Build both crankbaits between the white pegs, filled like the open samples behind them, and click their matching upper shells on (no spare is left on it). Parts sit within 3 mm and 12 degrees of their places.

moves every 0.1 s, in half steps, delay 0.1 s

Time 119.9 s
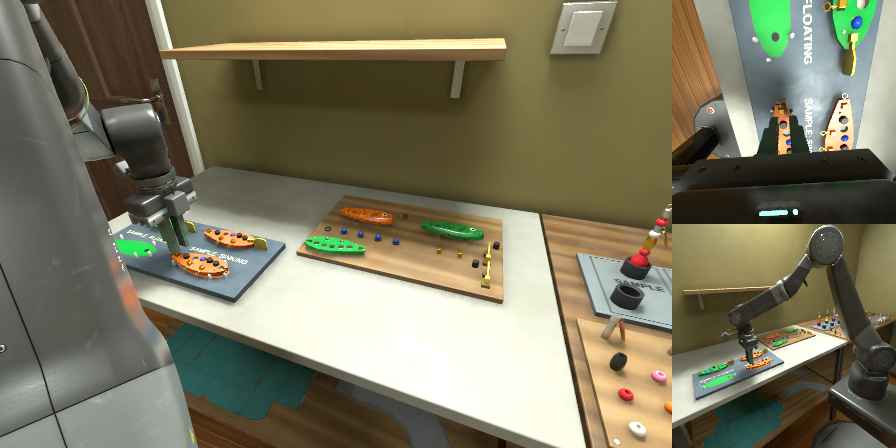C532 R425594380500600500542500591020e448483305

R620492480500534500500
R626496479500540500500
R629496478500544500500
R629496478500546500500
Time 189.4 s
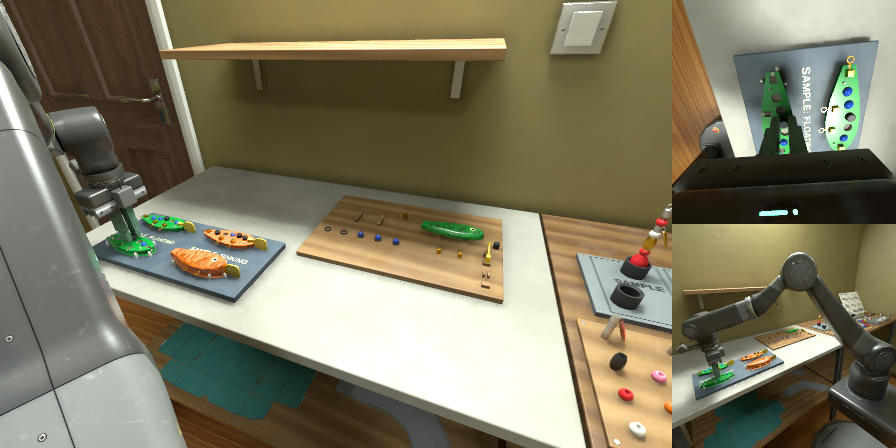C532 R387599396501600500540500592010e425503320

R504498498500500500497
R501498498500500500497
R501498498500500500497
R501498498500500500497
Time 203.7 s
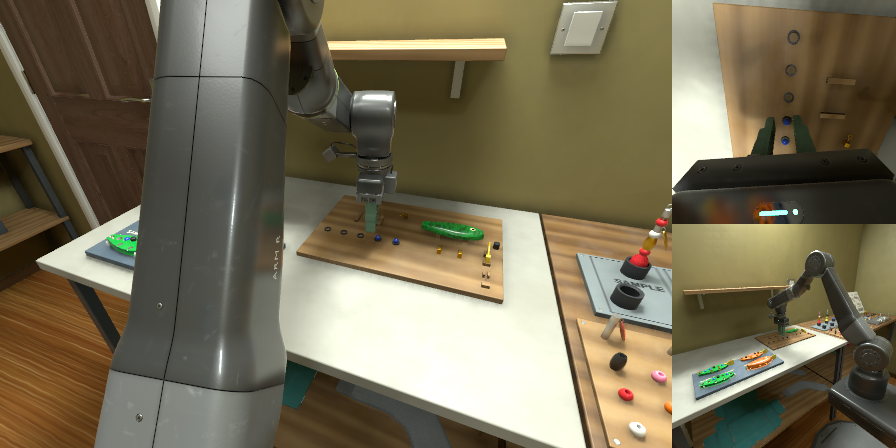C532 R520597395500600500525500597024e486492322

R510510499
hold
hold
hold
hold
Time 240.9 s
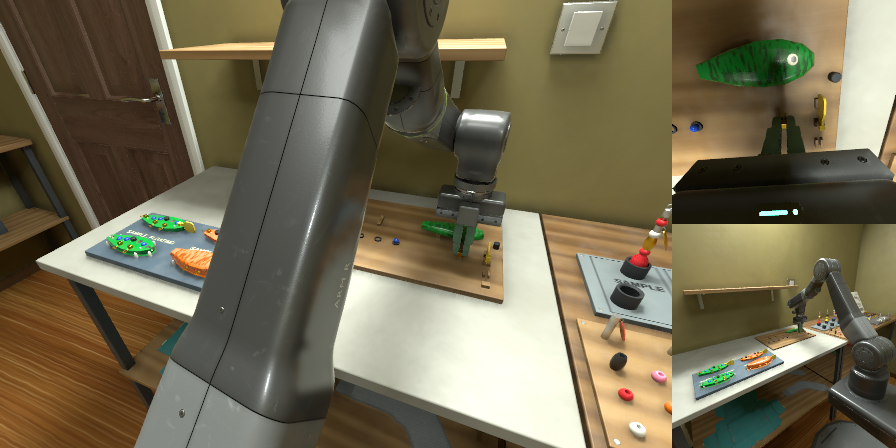C532 R559600378500600499591500459007e506495318

R449464506500496500500
R413472507500490500500
R384480513500482500500
R370488516500474500500
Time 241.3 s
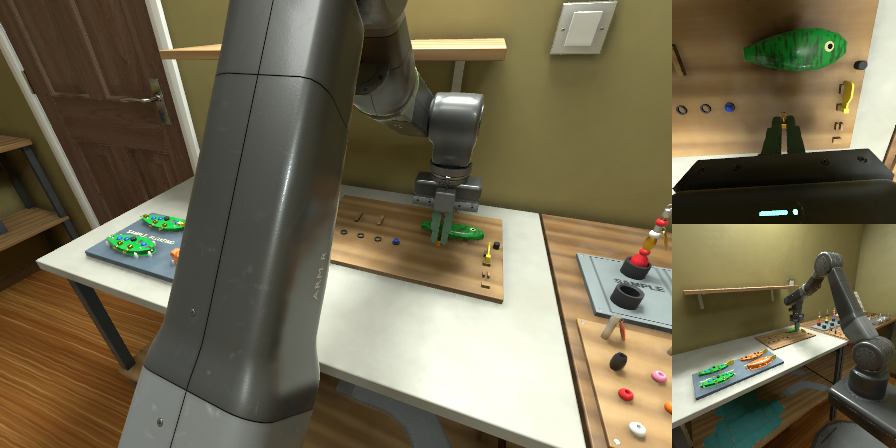C532 R542595380500600499594499467007e496489315

R367494514500468500500
R365496513502464501500
R366496516502462501500
R366496516499462502500
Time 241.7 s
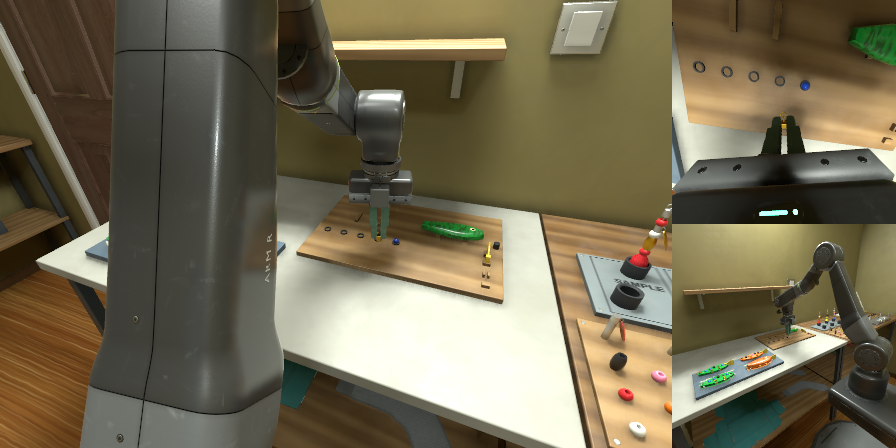C532 R512594384501600500600499493007e482485312

R366496516499462502500
R366496516499460502500
R367494514502462501500
R367494514502462501500
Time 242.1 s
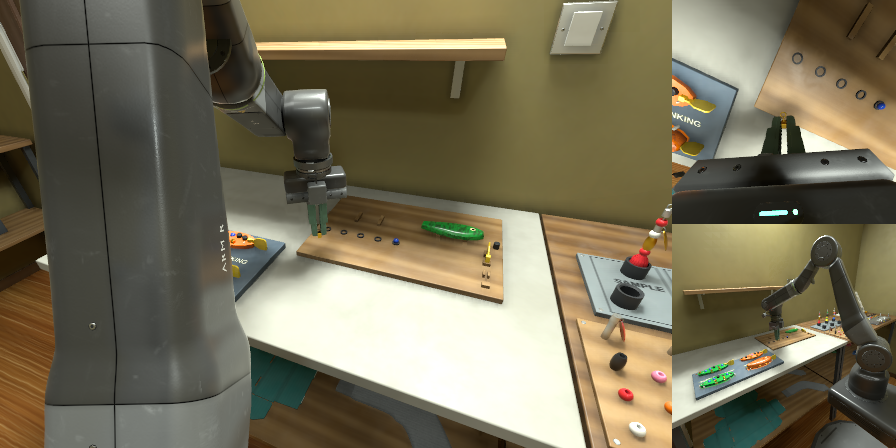C532 R482593387501600500598499522007e469484311

R367494514501462503500
R366496516499462502500
R366496516500462500500
R366496516502462501500
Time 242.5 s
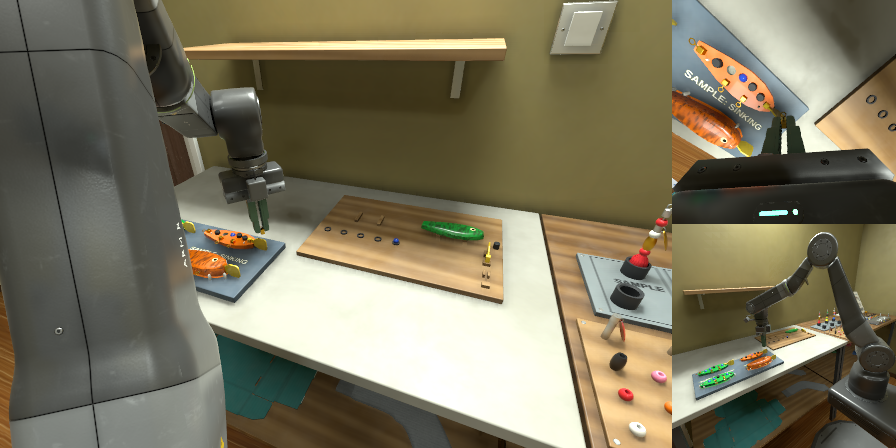C532 R452592391501600500587499550007e457485312

R368496515501462503500
R368496515499462502500
R368496515499462502500
R367494514502462501500
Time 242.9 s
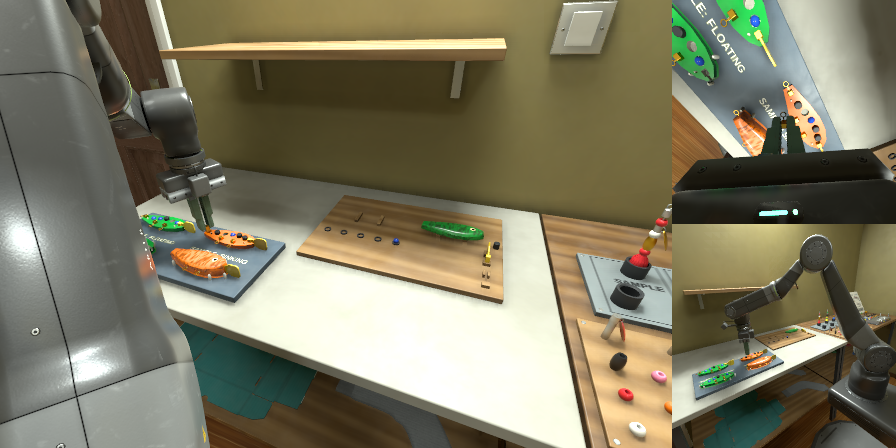C532 R423592394501600499569500573007e444491315

R367494514502462501500
R368496515501464503500
R370498516499468502500
R374500514500476500500
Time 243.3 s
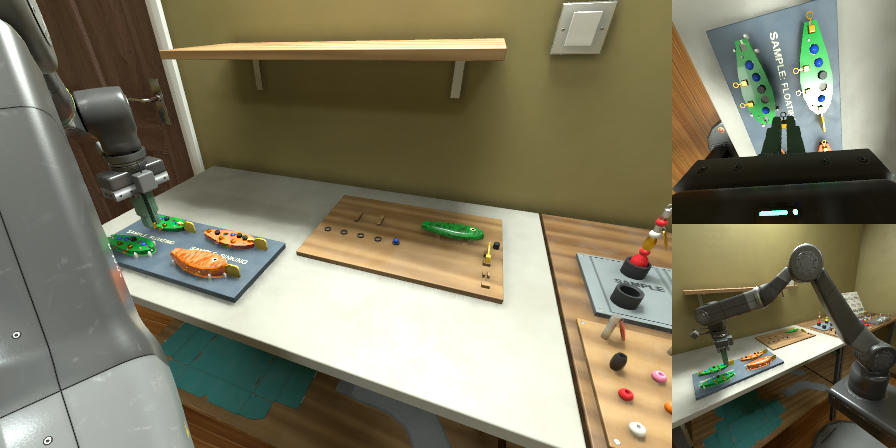C532 R393591398501600500546500589007e429500319

R385506511502484501500
R413512507501492503500
R445516506
R475514503
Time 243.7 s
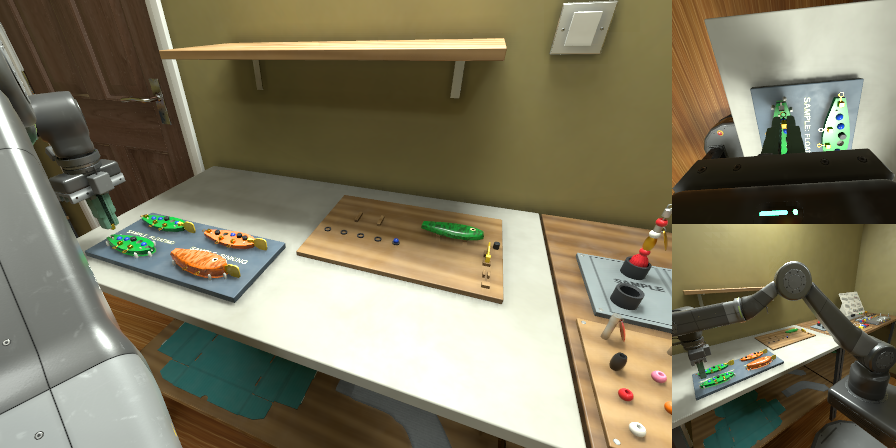C532 R373594400500600500540500592007e417510322

R491510499
hold
hold
hold
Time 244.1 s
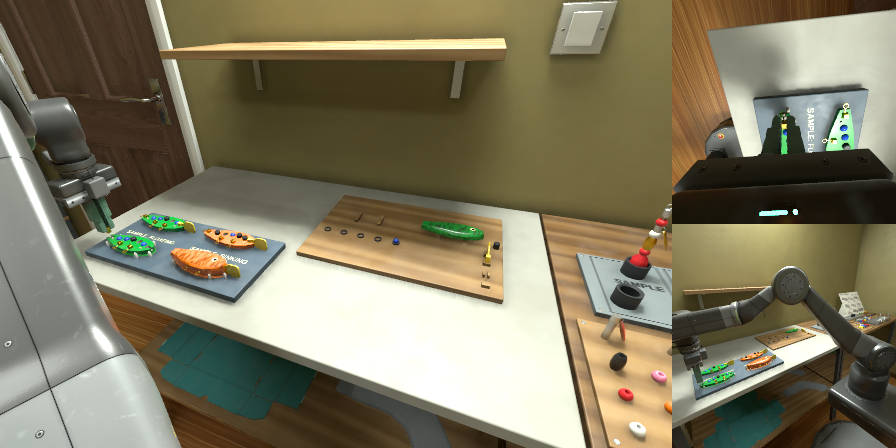C532 R372595400500600500540500592007e417511323

hold
hold
R504498498
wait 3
R501504498
R501510498
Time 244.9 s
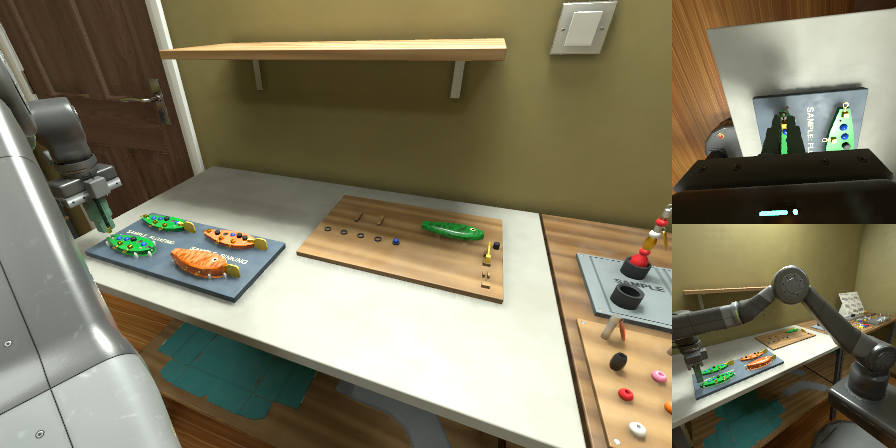C532 R372596400500600500540500592007e417511323

R501512498
R502508497
R502506497
R501506498
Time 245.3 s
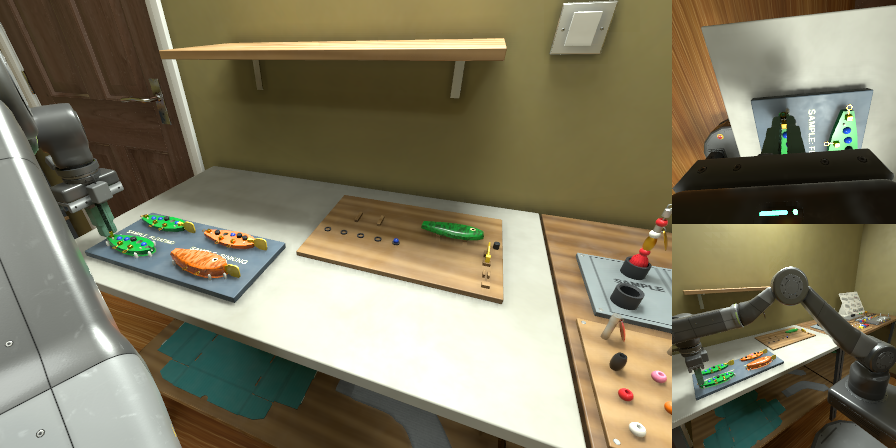C532 R372598400500600500540500592007e416512323

hold
hold
hold
R501500498
R501504498501498498510
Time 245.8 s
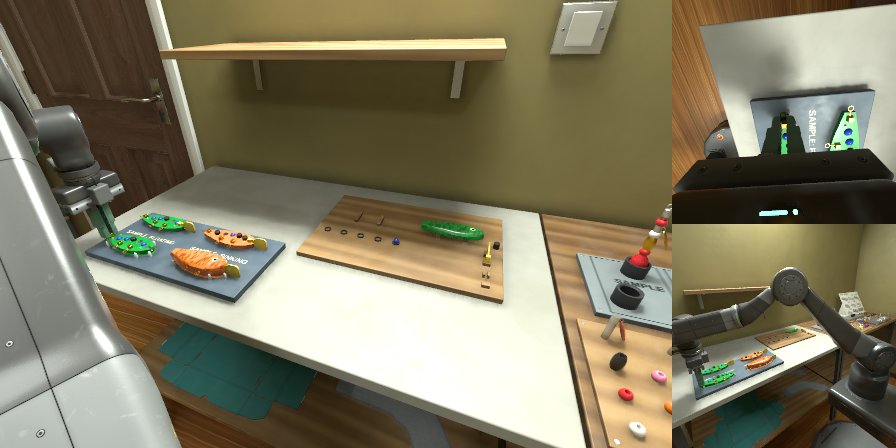C532 R372599400500600500540500592007e416512323

R501502498501498498507
hold
hold
hold
